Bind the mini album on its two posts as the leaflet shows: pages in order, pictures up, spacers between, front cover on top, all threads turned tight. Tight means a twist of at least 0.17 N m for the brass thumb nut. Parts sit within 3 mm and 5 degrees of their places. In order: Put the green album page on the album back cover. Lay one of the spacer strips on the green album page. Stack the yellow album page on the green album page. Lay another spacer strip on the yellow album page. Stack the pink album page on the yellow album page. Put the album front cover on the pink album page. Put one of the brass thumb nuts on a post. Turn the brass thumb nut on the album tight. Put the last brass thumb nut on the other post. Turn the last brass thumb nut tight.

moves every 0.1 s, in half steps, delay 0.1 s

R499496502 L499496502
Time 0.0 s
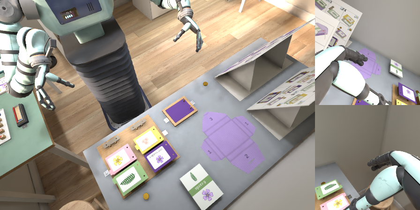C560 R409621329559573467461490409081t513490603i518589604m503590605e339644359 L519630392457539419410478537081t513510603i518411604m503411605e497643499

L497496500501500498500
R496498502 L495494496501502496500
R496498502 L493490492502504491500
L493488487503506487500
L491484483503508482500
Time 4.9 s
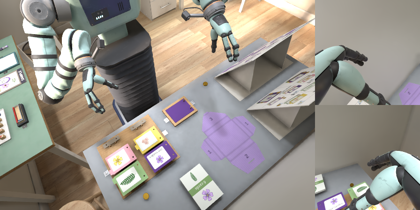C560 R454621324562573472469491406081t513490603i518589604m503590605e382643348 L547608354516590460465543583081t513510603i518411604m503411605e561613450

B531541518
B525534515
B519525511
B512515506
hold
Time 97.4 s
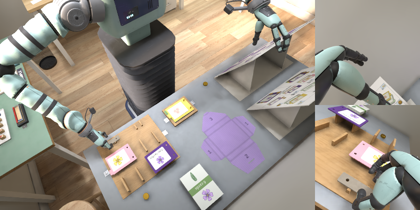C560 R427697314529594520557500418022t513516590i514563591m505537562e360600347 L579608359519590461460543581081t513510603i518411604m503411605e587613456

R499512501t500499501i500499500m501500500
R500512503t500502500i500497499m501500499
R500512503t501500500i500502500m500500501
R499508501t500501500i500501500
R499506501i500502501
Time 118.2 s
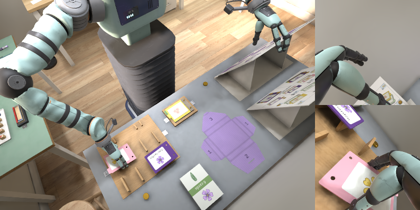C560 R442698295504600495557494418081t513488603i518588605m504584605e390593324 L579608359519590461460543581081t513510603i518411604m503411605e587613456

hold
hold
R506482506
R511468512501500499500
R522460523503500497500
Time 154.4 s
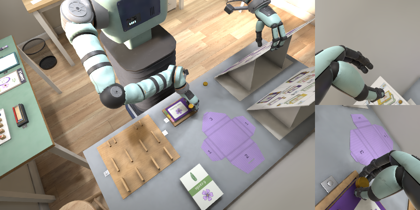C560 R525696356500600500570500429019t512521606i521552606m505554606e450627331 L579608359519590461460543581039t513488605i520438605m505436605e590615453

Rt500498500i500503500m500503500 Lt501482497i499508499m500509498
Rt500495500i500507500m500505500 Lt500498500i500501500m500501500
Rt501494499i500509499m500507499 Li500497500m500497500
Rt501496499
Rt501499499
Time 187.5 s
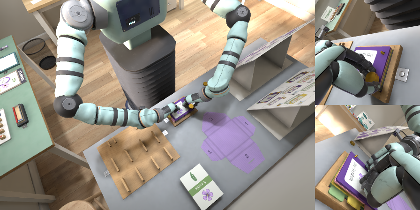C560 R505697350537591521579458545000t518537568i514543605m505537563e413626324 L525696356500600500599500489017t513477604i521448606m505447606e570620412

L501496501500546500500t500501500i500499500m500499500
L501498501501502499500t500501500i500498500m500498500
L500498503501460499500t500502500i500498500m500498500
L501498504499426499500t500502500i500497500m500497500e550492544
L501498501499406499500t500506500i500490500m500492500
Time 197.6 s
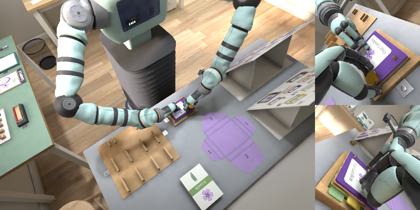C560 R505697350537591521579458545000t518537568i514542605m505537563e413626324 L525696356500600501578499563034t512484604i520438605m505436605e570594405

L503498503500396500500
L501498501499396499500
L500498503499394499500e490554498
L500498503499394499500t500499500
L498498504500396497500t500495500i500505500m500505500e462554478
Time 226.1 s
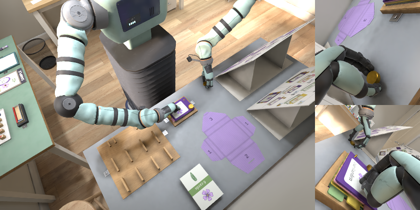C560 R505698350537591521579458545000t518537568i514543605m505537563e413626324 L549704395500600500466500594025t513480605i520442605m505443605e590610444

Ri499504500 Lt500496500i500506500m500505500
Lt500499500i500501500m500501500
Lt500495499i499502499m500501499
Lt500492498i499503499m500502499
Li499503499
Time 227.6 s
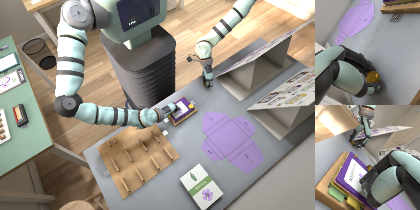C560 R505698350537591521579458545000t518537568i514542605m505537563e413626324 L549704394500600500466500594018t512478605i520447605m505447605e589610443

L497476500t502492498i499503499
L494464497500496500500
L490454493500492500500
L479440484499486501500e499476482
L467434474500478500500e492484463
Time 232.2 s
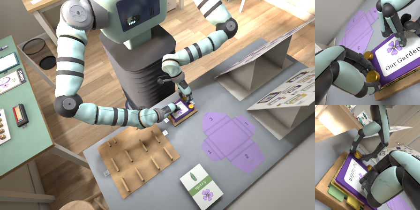C560 R505698350537591521579458545000t518537568i514543605m505537563e413626324 L517696367500600500428500569018t513477604i520446605m505446605e565635418

Ri499503500 L501498501500566500500m500505498e541442500
L500498503501586501500t500489497i499505499
L500498503501594501500t500488497e547418503
L500498503501596501500
L500498503501598501500e524418491
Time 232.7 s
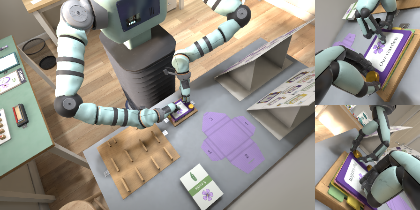C560 R505698350537591521579458545000t518537568i514542605m505537563e413626324 L517696367501600500484500599017t514477604i520447605m505447605e575620418

L500498503501598501500i499506498
L500498503501598501500
L500498503501598501500
L500498503501598501500
L500496503501596501500
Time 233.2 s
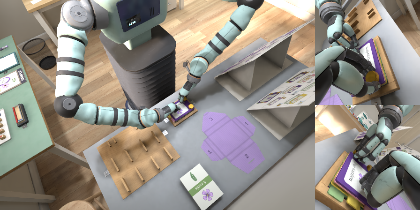C560 R505698350537591521579458545000t518537568i514542605m505537563e413626324 L517696367501600499569500572017t513476604i520447605m505447605e576598411

L500496503503596500500e436468442
L500498503503596500500
L501498504503596500500
L501498504501590499500t501491498i500504499m500504498
L500498503501572499500t500497500i500501500m500502500
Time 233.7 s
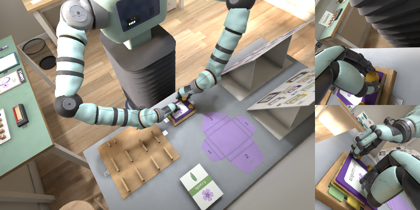C560 R505698350537591521579457545000t518537568i514543605m505537563e413626324 L517696367500600500599500489017t513476604i520447605m505446605e560591397

L500498503501548499500t500501500i500499500m500499500e475518485
L501498504501506499500t500501500i500499500
L501498504500466500500t500502500i500498500m500498500
L500498503500432500500t500502500i500497500m500498500
Ri500503500 L499498501500408500500t500505500i500493500m500493500
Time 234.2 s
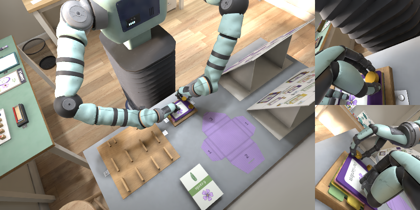C560 R505698350537591521579457545000t518537568i514543605m505537563e413626324 L518696368501600500593499464021t513478605i520446605m505445605e557593394

Ri500503500 L499496501499398501500m500492500
Ri500503500 L499496501499394501500i500495500m501494500
Ri499503500 L500496500499394501500m501498500
Ri499503500 L501496501499394501500
Ri499503500 L500498503500394500500e548564559
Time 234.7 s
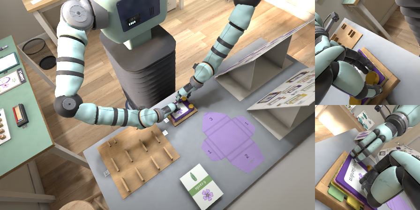C560 R505698350537591521579458545000t518537568i514542605m505537563e413626324 L517696367500600500585500553033t513483605i520438605m505437606e571593405

L500498503499396499500
L503498503499396499500e513590543
L501498501499394499500
L500498500499394499500e473590509
L500498503499394499500t500496500i500503500m500503500
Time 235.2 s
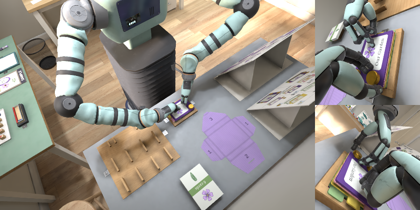C560 R505697350537591521579458545000t518537568i514542605m505537563e413626324 L517696367500600501502499600033t513483605i520438605m506437606e576614417

L500498503497396497500t500494500i500505500m500506500e446588496
L500498503497402497500i500505500e438592501
L499496501500420497500t500495500i500505500m500506500e437598521
L500498503500442497500t500500499i500505500m500506500e440590532
L501498504500468497500t500501500i500505500m500506500
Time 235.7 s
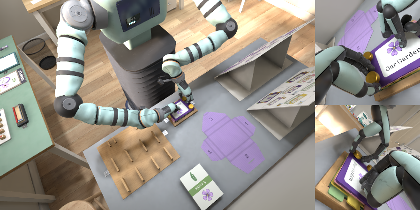C560 R505698350537591521579458545000t518537568i514543605m505537563e413626324 L517696367499600501423499564023t512479605i520443605m506443606e563638419

L500498503499488499500t501500500i500505500m500506500
Lt501499500i500501500m500502499
Lt501494499i499502499m499503498
L500498503500504500500t501490497i499504498m499504497
L500498503500522500500t501488497i499505498m499506497e511500512
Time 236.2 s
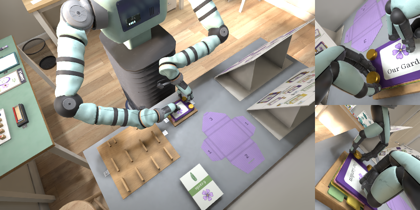C560 R505698350537591521579458545000t518537568i514542605m505537563e413626324 L518696367500600500415500552020t512479605i520447606m506447606e558645422

L500498503499544499500
L500498503499570499500i499506499
L499498501500590500500
L499498501501600501500e571406496
L500498503501604501500
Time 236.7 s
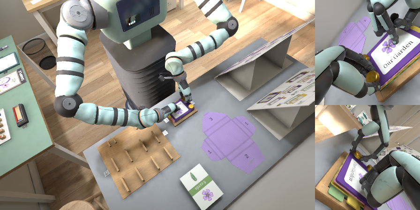C560 R505698350537591521579458545000t518537568i514542605m505537563e413626324 L517696367501600500450501587017t513477604i520447605m505448605e569635423

L500498503501606501500e547402494
Ri499504500 L500498503503604503500
L498498504503604503500e508398462
L498498504501604501500
L498498504501604501500
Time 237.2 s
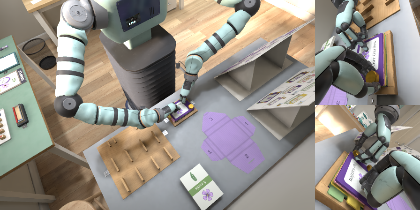C560 R505698350537591521579458545000t518537568i514542605m505537563e413626324 L517696367501600500545500589017t512477604i520447606m505448605e579609419

L500498503501602501500
L500496503503602500500e417438416
L501496504503604500500t500491498i499506498m501505499
L501498504504604499500
L501496504503598500500t500493498i499505498m500504499e437512460
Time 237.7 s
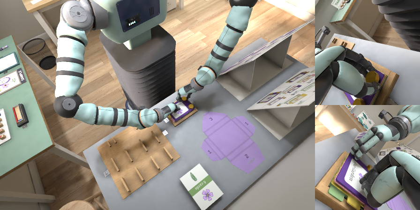C560 R505698350537590521579457545000t518537568i514543605m505537563e413626324 L517696367500600499599500511017t512477604i520447606m505447605e563590398

L501498504503578500500t501498499i500502499m499502499e464524479
Ri500503500 L501498504501552499500t501501500i500499500m499500499e485526493
Ri500503500 L501498504501508499500t501501500i500499500m500499499
Ri500503500 L501498504500464500500t501502500i500498500m500498499e532504519
Ri500503500 L500498503500430500500t500502500i500498500m500498500
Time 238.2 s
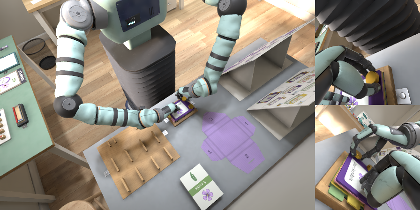C560 R505698350537591521579457545000t518537568i514543605m505537563e413626324 L517696367500600500590500456020t512479604i520446606m504446605e555594393

Ri499503500 L500496503500408500500t500506500i500493500m500493500
Ri499503500 L499496501499396501500t500505500i500492500m500492500
Ri499503500 L499496501499394501500t501503500i500494500m501493500
L499496501499394501500m501497500
L499496501500392500500
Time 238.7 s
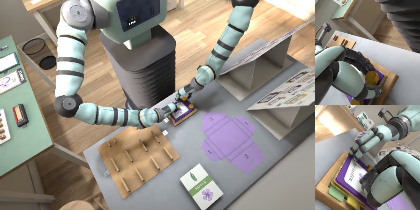C560 R505698350537591521579458545000t518537568i514542605m505537563e413626324 L517696367500600500594500535033t512484604i520438605m505438605e568592403

L501498501500392500500
L503498503499394499500
L503498503499394499500e515584539
L501498504497394500500
L501498504497394500500e477590511
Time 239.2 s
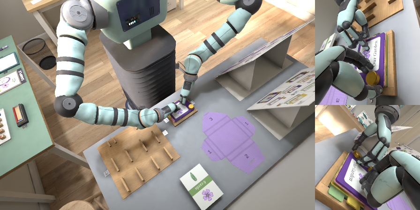C560 R505698350537591521579458545000t518537568i514542605m505537563e413626324 L517696367500600501522499597034t513484604i520437605m506437605e576607414

L501498504499394499500t500498501i500503500m500502501
L500496503500394497500t500496501i500506500m500504501e449584493
L498496504500400497500t500495500m500505500e441588501
L498498504500420497500t500495500i500506500m500506500e443594521
L500498506499442499500t500495500i500506500m500506500e450588531
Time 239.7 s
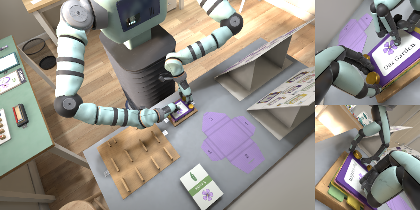C560 R505698350537591521579458545000t518537568i514542605m505537563e413626324 L518696367499600500432499573027t513481605i520442606m506440606e566631416

L503498506499468499500t500496500i500506500m500505500
L501498504500488497500t499500500i500506500m500506500
Li500501500m500506500
Lt500497499i499503499m500502499
L500498503500504500500t501492498i499505498m500502498e501502507
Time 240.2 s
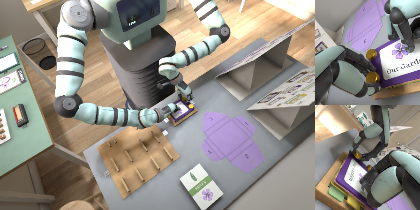C560 R505698350537591521579458545000t518537568i514542605m505537563e413626324 L518696367500600500414500552020t512479605i521447606m506447606e559643420

L501498504500522500500t501488497i499507498m499504497e514500517
L501498504500544500500
L500498503500570500500t500491498i499506498m500503499
L500498503500592500500t500490498i498507498m500504499
L501498504501602501500t500489498e569408500
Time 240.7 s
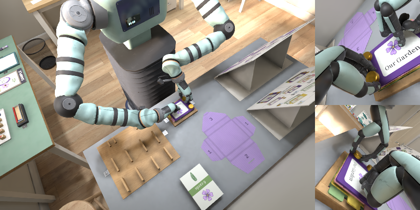C560 R505698350537591521579457545000t518537568i514543605m505537563e413626324 L517696367501600500435500576017t513477604i521447606m505447605e566638422

L501498504501604501500t500489497i498508498m500505498
L501498504501604501500e545404495
L501498504501606501500
L501498504501606501500e508400465
L501498504503604503500
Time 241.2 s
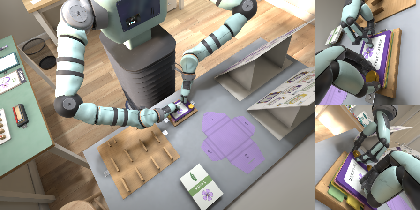C560 R505698350537591521579458545000t518537568i514542605m505537563e413626324 L517696367502600500527500596017t513477604i520447606m505447605e579613420

L501498504503604503500
L501498504501604501500
L503496503501604499500e423444422
L503496503501604499500
L504498504503602497500
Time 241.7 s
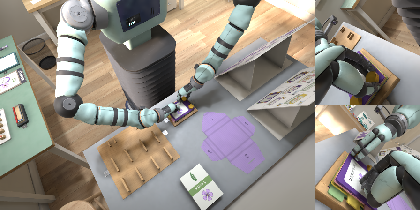C560 R505698350537591521579457545000t518537568i514542605m505537563e413626324 L517696367500600498595501531017t512477604i520447606m505447605e567591402

L503498503503598497500t501492498i499506498m500504498e436510459
L503496503501580499500t501497500i500502500m500502500e461522476
L504498504501552499500t500501500i500499500m500499500
L503498503501508499500t500501500i500499500
Ri500503500 L503498503500466500500t500502500i500498500m500499500
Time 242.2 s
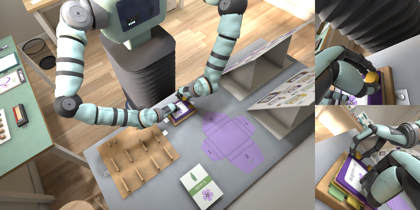C560 R505698350537590521579457545000t518537568i514543605m505537563e413626324 L518696368500600500589500454019t512478604i521447606m505446606e554593393

Ri500503500 L501498504500430500500t501503500i500498500m500498500
Ri500503500 L500498503500406500500t501506500i500493499m500494499
Ri500503500 L499496501499396501500i499492499m500492499
Ri499503500 L499496501499394501500t500503500
Ri499503500 L500496500499394501500t500501500m500497500
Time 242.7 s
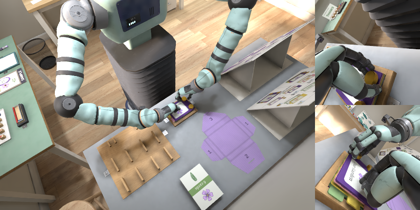C560 R505698350537591521579458545000t518537568i514542605m505537563e413626324 L517696368500600500599500516030t512483604i521440606m505440605e565592400

Ri499503500 L501496501500394500500i500499500
L503498503500392500500i500501500m500501500
L501498504500392500500i500501500
L501496504499394499500e512592544
L503496503499394499500e491592525
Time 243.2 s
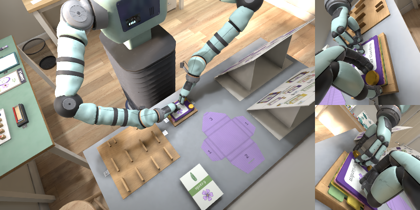C560 R505698350537591521579458545000t518537568i514542605m505537563e413626324 L517696367500600501541499591034t512484604i520438605m505437605e577605415

L501498501497394500500
L500498503499394499500t500498500i500503500m500502500e458592502
L501496504499394499500t500495500i500505500m500504500
L500496503497400497500i500505500
L498498504500420497500t500496500i500505500m500504500e433598522
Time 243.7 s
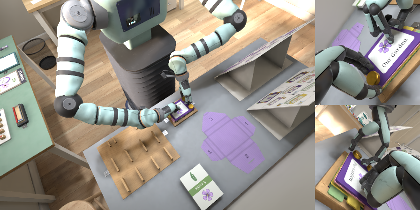C560 R505698350537591521579458545000t518537568i514542605m505537563e413626324 L518696367499600500446499584030t512482604i520440605m505439605e570629418

Ri499504500 L498498504500442497500t500496500i500505500m500504500e438592537
Ri499503500 L503498506500468497500t500496500i500505500m500504500
Lt500496500i500505500m500504500
L503498503499498499500t500501500i500500499m500504500
Lm500504501
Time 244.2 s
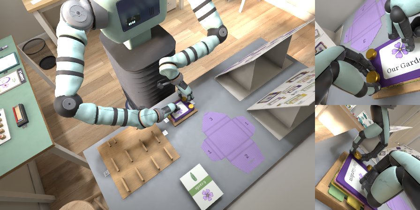C560 R505698350537591521579458545000t518537568i514543605m505537563e413626324 L518696367500600500415500553020t513478605i520446606m505445605e558646423

L500498503500502500500i500499500m500504501e498504504
L500498503500520500500m500505500e511500512
L501496501500542500500t500495499i500501500m500501499
L500496500500570500500t501493499i499502499m500501498
L499498501500592500500
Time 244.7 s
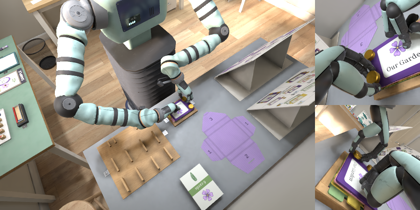C560 R505698350537591521579458545000t518537568i514542605m505537563e413626324 L518696367500600500424500565020t513479605i520445606m505449606e561645425

L499496501500600500500t500493499m500502499e574404496
L499496501501604501500i500503500m500503499
L500496503501604501500t500493498i500504499e548400493
Ri499504500 L500496503500604503500t500492498i500505499m500505498
L498496504503606503500t500491498e511396462
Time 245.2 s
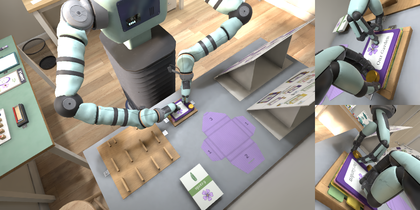C560 R505697350537591521579458545000t518537568i514542605m505537563e413626324 L518696367502600500507500600018t513477604i520445605m505447605e578621423

L497496503501604501500i499506499m500506498
L497496503501602501500t501492498
Ri499504500 L500496503501604501500
L501496504503604500500e412430410
L501496504503602500500
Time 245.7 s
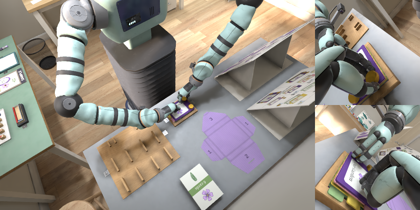C560 R505698350537591521579458545000t518537568i514542605m505537563e413626324 L517696367500600498587500549017t511476604i520446606m504447605e571594406

L501496504504602499500
L501496504503598500500t501493499i499504499m501505498e439510462
L501496507501580499500t500498499i500501499m500502499e468524481
Ri500503500 L503496506501552499500t500501500i500499500m500499500e487524493
Ri500502500 L503498506501508499500t500501500i500499500e511516506
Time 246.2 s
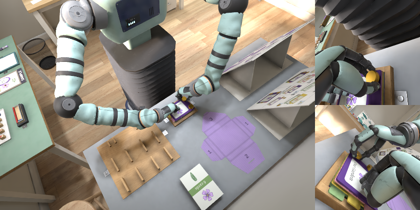C560 R505698350537590521579457545000t518537568i514543605m505537563e413626324 L517696367500600499592500461018t511476604i520445606m505446606e554592393

Ri500502500 L501498504500466500500t501502500i500498500m500499499
Ri500502500 L500496503500430500500t501503500i500498500m500499500
L498498504499406501500t501506500i500494500m500494499
Ri499503500 L497498503499396501500i500494500m501493499
Ri499503500 L497496500500392503500m501492499
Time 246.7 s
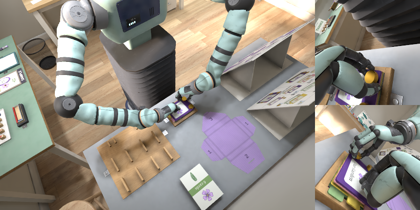C560 R505698350537591521579458545000t518537568i514542605m505537563e413626324 L518696368501600500600499496025t512480604i520442606m504443606e563592398

Ri499503500 L497496500500392503500m501497500
L499496501499392501500
L500496503499392501500m500502500
L500496503499394501500
L501498504499394501500i500501500m500501500
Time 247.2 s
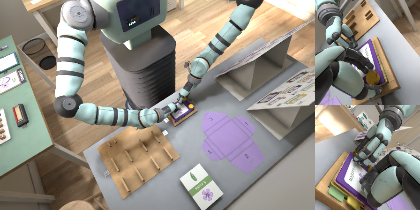C560 R505698350537591521579457545000t518537568i514542605m505537563e413626324 L517696367500600500558500582034t512483604i520437606m505437605e575599411

Ri499503500 L503498503499392499500e494590525
L500496503499392499500
Ri499504500 L500496503497394500500t500498500i499504500m500502500e460588502
Ri499504500 L501498504499394499500t500496500i500506500m500505500
Ri499504500 L498496504499400499500t500496500i500506500
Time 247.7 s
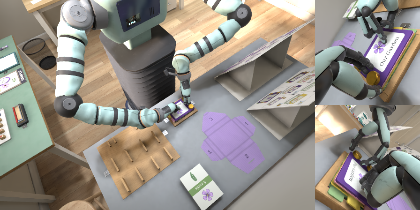C560 R505698350537591521579458545000t518537568i514542605m505537563e413626324 L518696367500600500464500593032t512483604i520439606m505438605e572623417

Ri499503500 L498496504499418499500t500496500i500506500m500505500e440596521
L501496504499440499500t500496500i500506500m500505500e445590535
L503498506500468497500t500496500i500506500m500505500
L503498503500488497500t500501500i500506500m500505500
Li499501499m500503500
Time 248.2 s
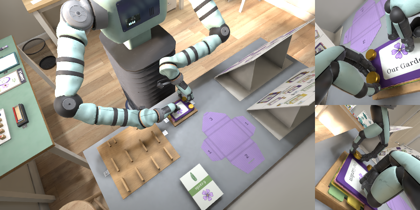C560 R505698350537591521579458545000t518537568i514543605m505537563e413626324 L518696367500600500415500553020t512479605i521447606m505445605e559644421

L501498504t501495499i499504498m500501499
L501498504500504500500t501489498i499504498m500502499e501504507
L501498504500522500500t502486497i499507498m500503498e514500514
L500498506499544501500t501488497
L500498503499570501500m500504498
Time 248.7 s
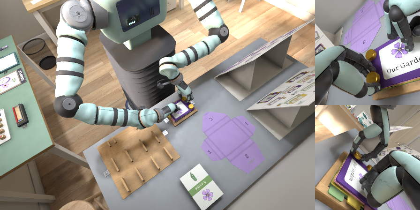C560 R505698350537591521579457545000t518537568i514543605m505537563e413626324 L518696367501600500418500558018t513478604i521448605m505447605e560645423

L500496503500590500500i498508498
L501496504501602501500e569406500
L501498504501606501500
L500496506501606501500e545402493
L500496506501604501500
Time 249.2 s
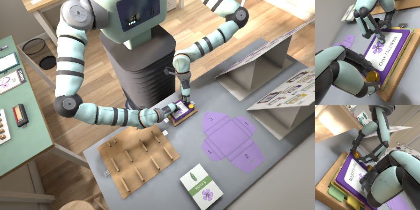C560 R505698350537591521579458545000t518537568i514542605m505537563e413626324 L517696367501600500487501599017t514477604i520447606m506446605e576625423

L501498504501604501500t499491498e509398463
L500498506501606501500
L501498504501604501500
L503496503501604501500
L504496504503604500500e421440417
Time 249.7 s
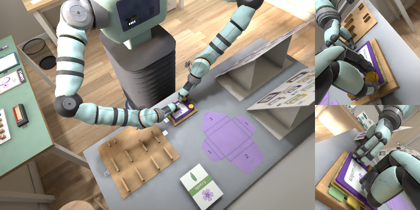C560 R505698350537591521579458545000t518537568i514542605m505537563e413626324 L517696367500600499575501566017t512477604i520448606m506446605e575599411

L503496503503604497500
Ri500503500 L504496504503604497500
Ri500503500 L503496503501600499500t500493499i499505499m500504499e435508457
Ri500503500 L503496503501580499500t500498500i500502500m500502500e457518475
Ri500503500 L503496503501554499500t500501500i500499500m500499500e483524491
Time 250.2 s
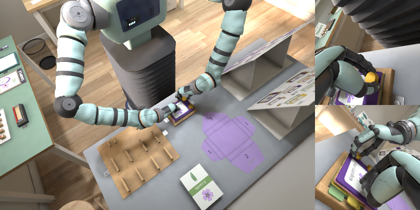C560 R505698350537590521579457545000t518537568i514543605m505537563e413626324 L517696368499600499597500475017t512477604i520448606m506446605e557591394

Ri499503500 L503498503501510499500t500501500i500499500
Ri499502500 L501498501499466499500t500502499i500498499m500498499
L500498503499430499500t500502500i500497500m500498500
L500498503500408500500t500506500i500492500m500494500
L500496500499398501500i500490499m500493500
